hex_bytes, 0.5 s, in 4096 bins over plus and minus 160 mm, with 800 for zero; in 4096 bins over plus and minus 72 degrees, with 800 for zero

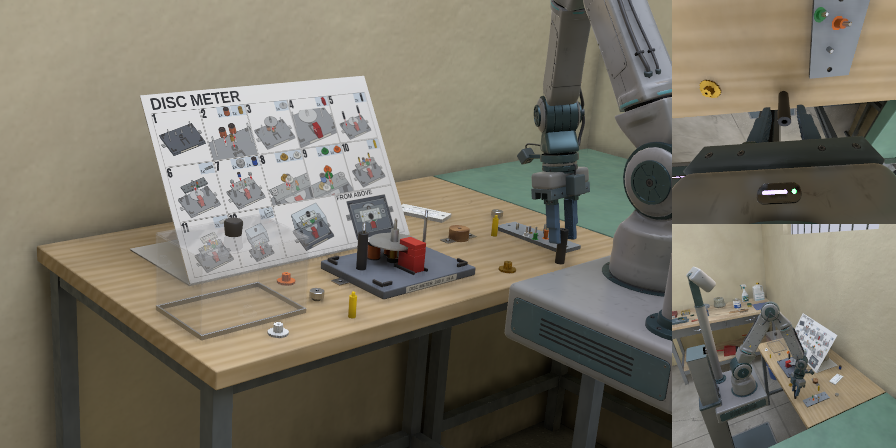R 451 575 1767, 13 98 -15, 78 -1 63, 36. Base. Camera 631, 2 31 95, 100 -5 0

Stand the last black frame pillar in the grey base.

7F08007A7800800800E34800800800
